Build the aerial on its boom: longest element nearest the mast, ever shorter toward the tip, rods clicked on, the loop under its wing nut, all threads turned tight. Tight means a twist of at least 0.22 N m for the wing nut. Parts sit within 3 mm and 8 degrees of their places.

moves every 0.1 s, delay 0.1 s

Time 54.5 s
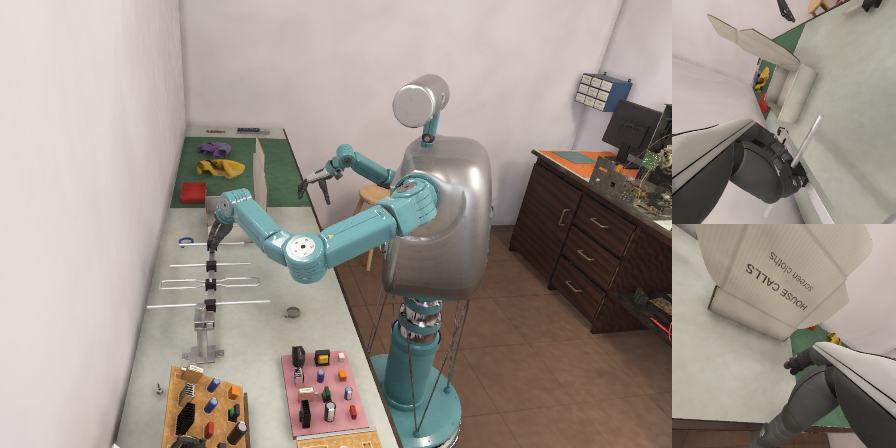C529 R497698665500600500404500527096t515488623i521606624m504606625e584680677 L426688550460591492519500402019t516470624i521436625m505436625e496649479

hold
hold
hold
Lt500491498i500506499m500504499
Lt500499500i500501500m500501500
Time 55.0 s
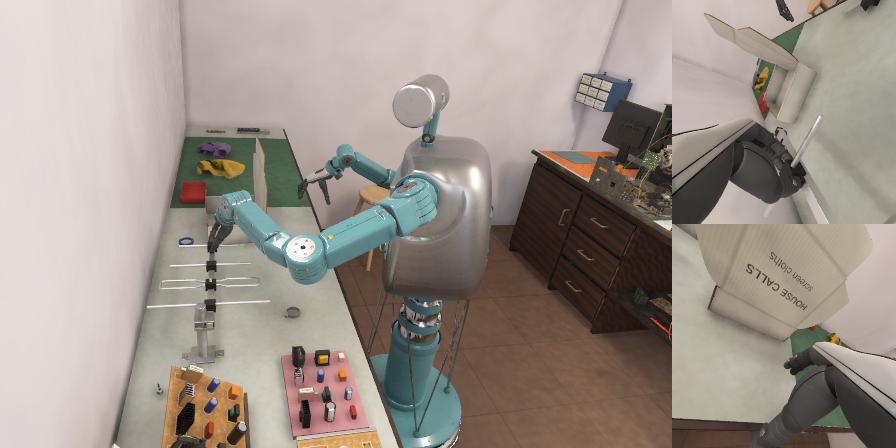C529 R497698665500600500404500527096t515488623i521606624m504606625e584680677 L426688550460591492519500402019t515470624i521436625m505436625e496650479

Lt500501500i500499500m500499500
Lt500501500i500498500m500498500
Lt500501500i500498500m500498500
Lt500502500i500497500m500497500
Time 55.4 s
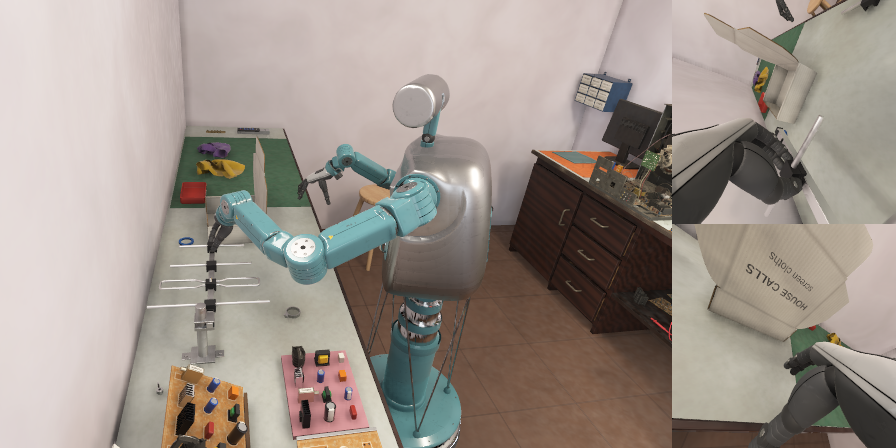C529 R497698665500600500404500528096t515488623i521606624m504606625e584680677 L426688550460591492519500402024t515472624i521434625m504434625e496650479

hold
Lt500502500i500499500
Lt500502500
Li500499500
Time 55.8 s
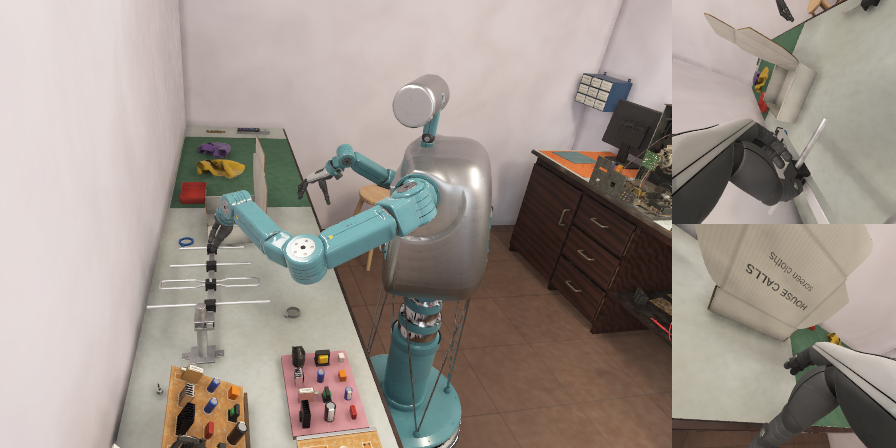C529 R497698665500600500404500528096t515488623i521606624m504606625e584680677 L426688550460591492519500402028t515474624i521432625m504431625e496650479

L499497499500500498500
L499492499501500495500
L498489500502500490500
L497493500503500486500m500499500
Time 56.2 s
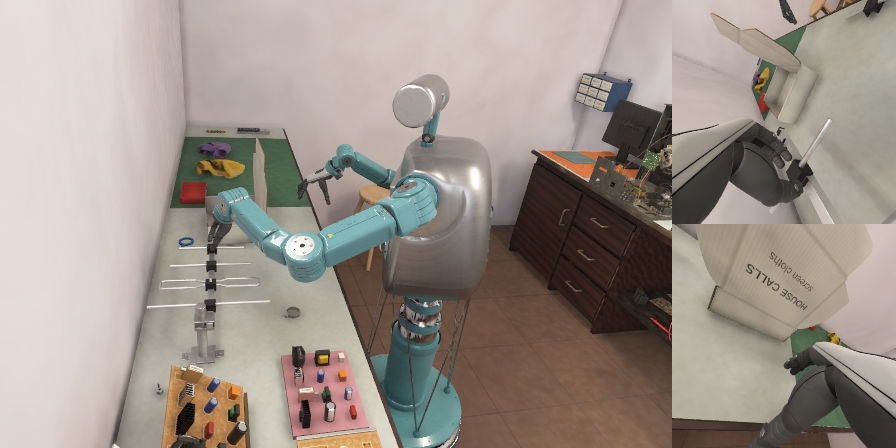C529 R497698665500600500404500528096t515488623i521606624m504606625e584680677 L425686550467594493519500402029t515475624i521431625m504431625e495648481

L496496500503500483500
L496499499503500482500
L497499499504500484500
L497499500503500486500
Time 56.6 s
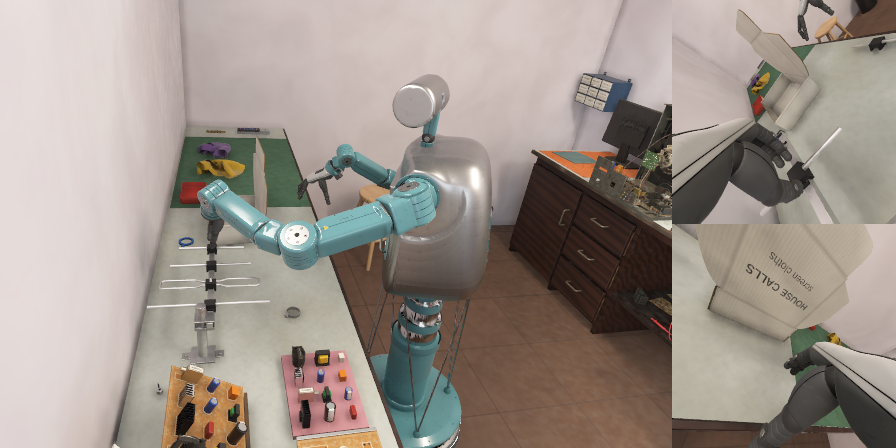C529 R497698665500600500404500528096t515488623i521606624m504606625e584680677 L425685550491600498519500402030t515475624i521431625m504430625e490645489

L498499500502500490500
L499499500501500495500
hold
hold
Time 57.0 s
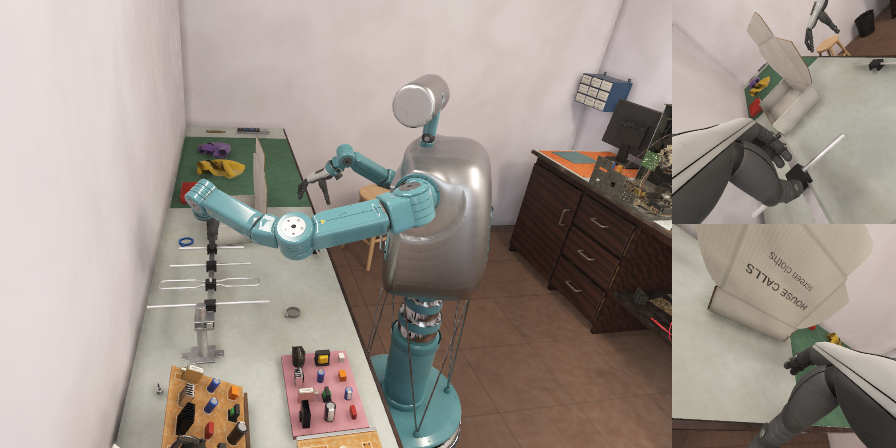C529 R497698665500600500404500527096t515488623i521606624m504606625e584680677 L425685550500600500519500402030t515475624i521431625m504430625e489644494

hold
Lt500497500i500503500m500503500
Lt500491500i500508500m500509500
Lt500489500i500512500m500512500
Lt500496499i500503499m500501499
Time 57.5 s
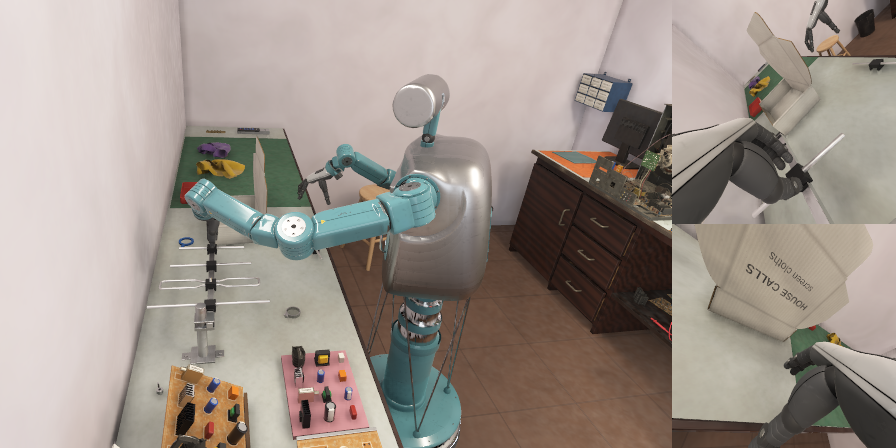C529 R497698665500600500404500528096t515488623i521606624m504606625e584680677 L425685550500600500519500402015t515468625i521438626m504438626e489644494

Lt500499500i500502500m500502500
Lt500499500i500501500m500501500
Lt500496499i500504499m500504499
Lt500499500i500502500m500502500
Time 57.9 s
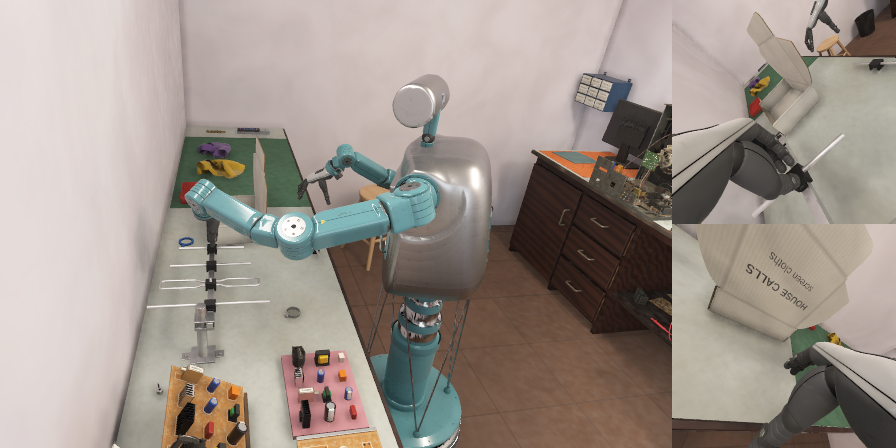C529 R497698665500600500404500528096t515488623i521606624m504606625e584680677 L425685550500600500519500402009t515465624i521441625m504441625e489644494

Lt500499500i500501500
Lt500495498i500503499m500501499
Lt500501500i501500500m500501500
Lt500497499i500502499m500502499
Lt501493498i499505498m500503499
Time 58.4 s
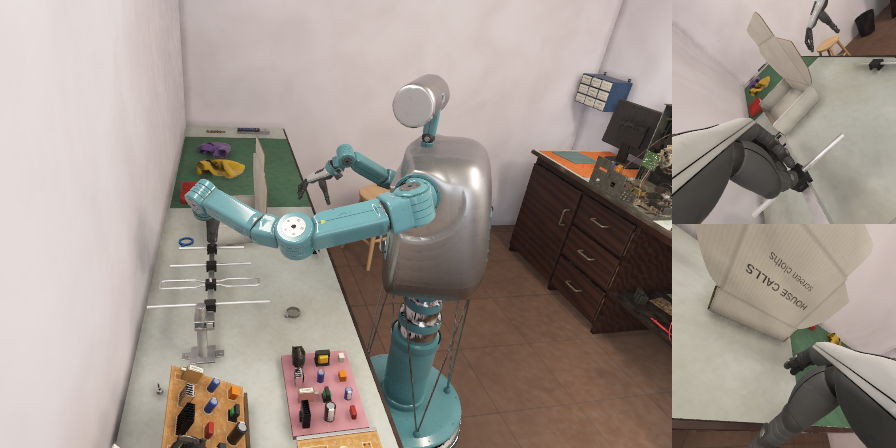C529 R497698665500600500404500528096t515488623i521606624m504606625e584680677 L425685550500600500519500402005t515463623i521443625m504442625e489644494

Lt501490497i499507498m500503499
hold
Lt499506502i501496502m500498501
Lt500505502i500497501m500498501
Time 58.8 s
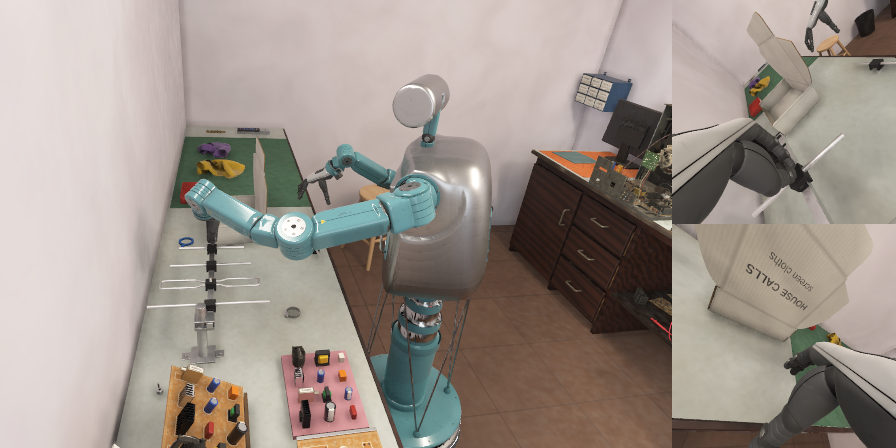C529 R497698665500600500404500527096t515488623i521606624m504606625e584680677 L425685550500600500519500402000t516458622i521447624m504445624e489644494

L500504500t500502501i500498500m500499500
L500507500t500501500i500499500m500499500
L500509500t500496499i500503500m500501500
L500509500t501492497i500506498m500503499
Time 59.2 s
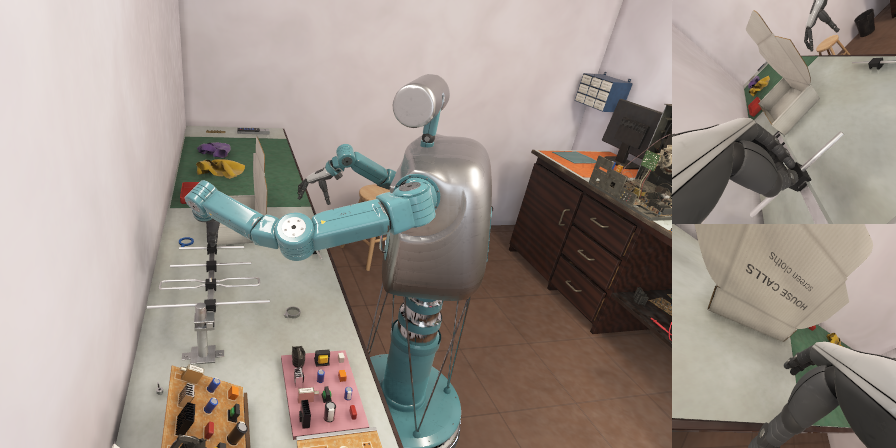C529 R497698665500600500404500527096t515488623i521606624m504606625e584680677 L425687550500600500519500402003t515461623i521444624m504443624e489644494

L500511500t501490497i500507498
L500514499t501493498i500505498
L500517498t500495499
L500519498t500496499i499503499
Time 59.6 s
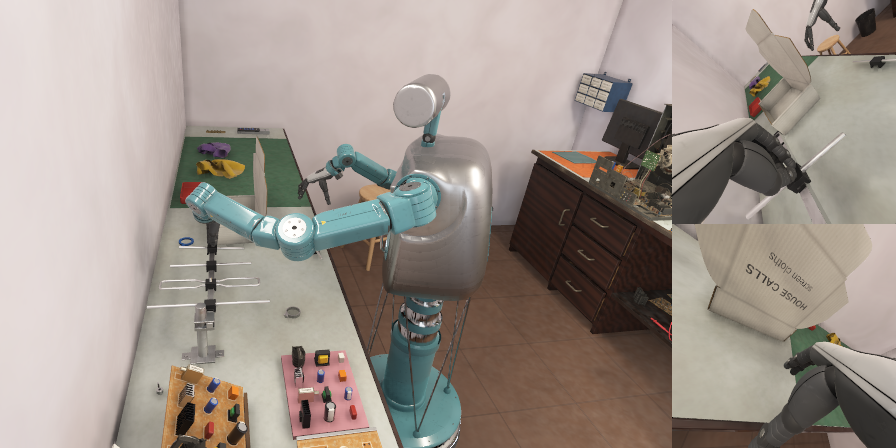C529 R497698665500600500404500527096t515488623i521606624m504606625e584680677 L425687551499600501519502402000t516457622i521447624m504446623e489645494

L500520498t500497499m500500501
Lt500498500i500502500
Lt500499500i500501500m500499501
hold
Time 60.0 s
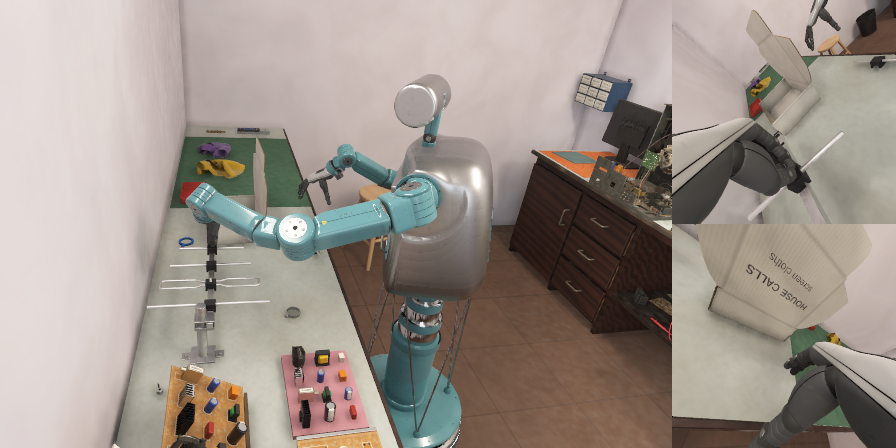C529 R497698665500600500404500527096t515488623i521606624m504606625e584680677 L424687551499600502519502402000t516457622i521447624m504446624e489645495

Lt500501500i500499500
L501521498t500502501i500498501m500498501
L501522498t500503501
Lt500499500i500500501m500499500
hold
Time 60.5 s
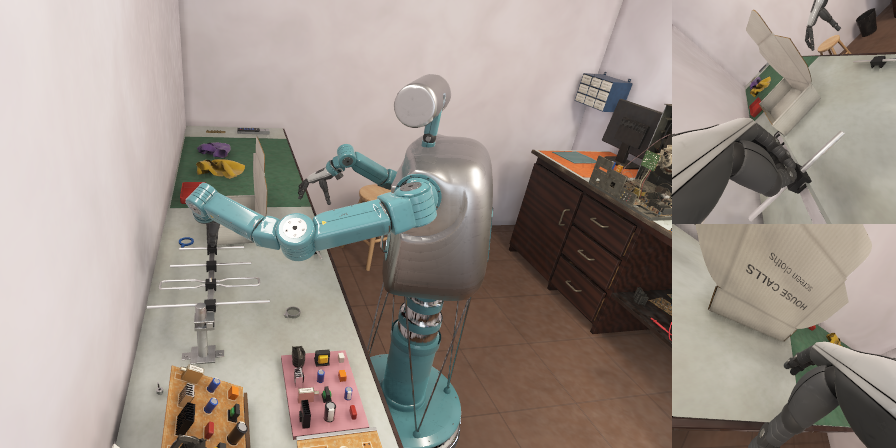C529 R497698665500600500404500528096t515488623i521606624m504606625e584680677 L424687551499600502519502402000t516459622i521449624m504446624e489645495

Li500499500
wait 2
L501511497e501500497
L501501498t500504501i500495501m500495501
L505491501499503500500t500514502i500486502m500487501
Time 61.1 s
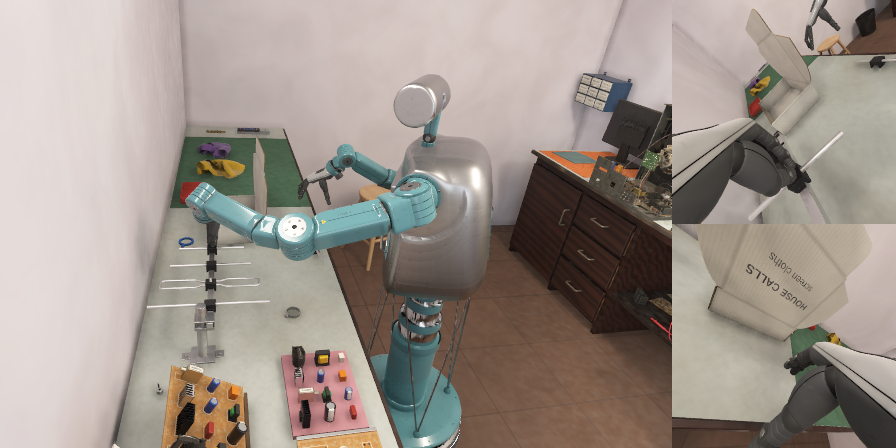C529 R497698665500600500404500528096t515488623i521606624m504606625e584680677 L424687551500600500519500402000t515458622i521446624m504444624e489644494

L512483507499507501500t500521502i500481502m500487501
L521484516500512502500i500485501m500487501
L529493523500516502500
L534502527500518503500t500504500
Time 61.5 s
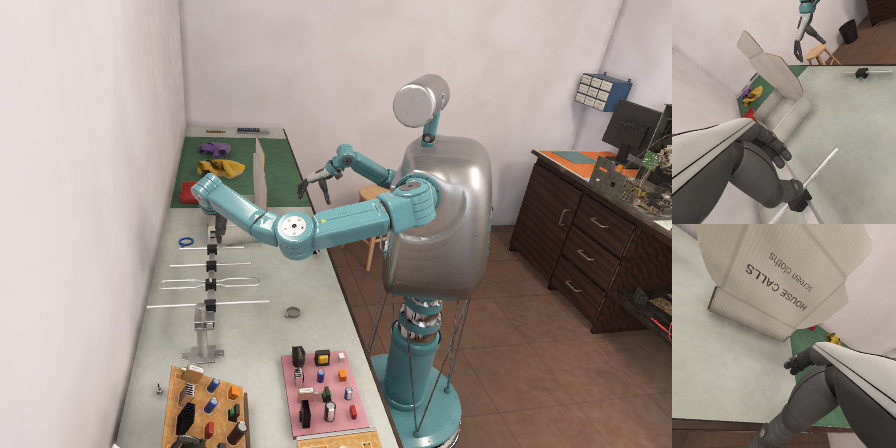C529 R497698665500600500404500528096t515488623i521606624m504606625e584680677 L433682556497600500503500400035t515478624i521427626m504428625e489644493

L536507529500518503500
L537511529500519502500
L537512530501519502500e501509507
L537513530501519502500
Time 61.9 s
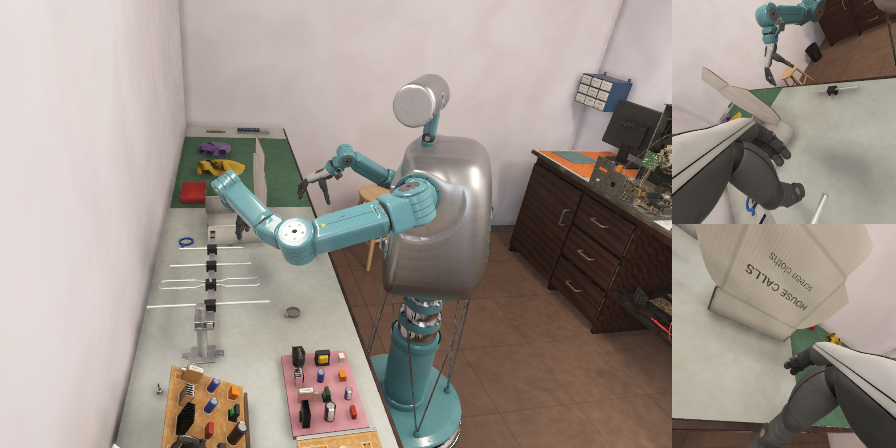C529 R497698665500600500404500528096t515488623i521606624m504606625e584680677 L448685569493600501475500403038t515479624i521427626m504427626e490648495

L536512530501519502500
L536513530501519502500
L537513530502518502500
L537512529502518502500
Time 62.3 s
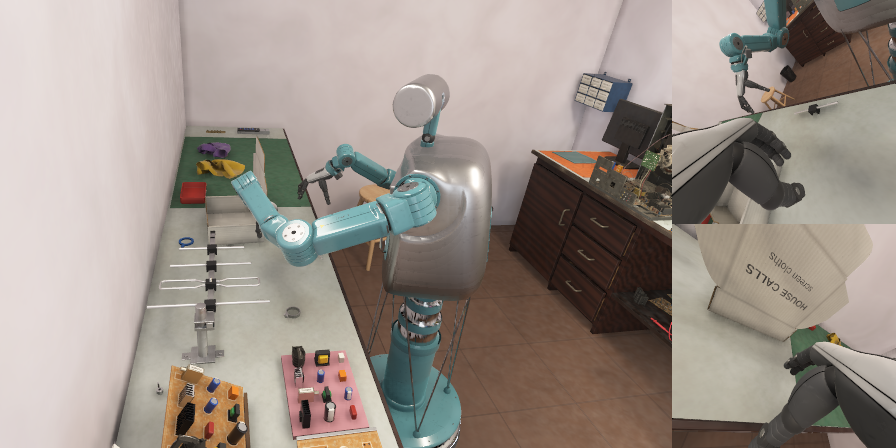C529 R497698665500600500404500528096t515488623i521606624m504606625e584680677 L464691582491599505450500413038t515479624i521427626m504427626e491653501

L536512528502519502500
L536512527502519502500
L536512527502519502500
L536511526502518502500
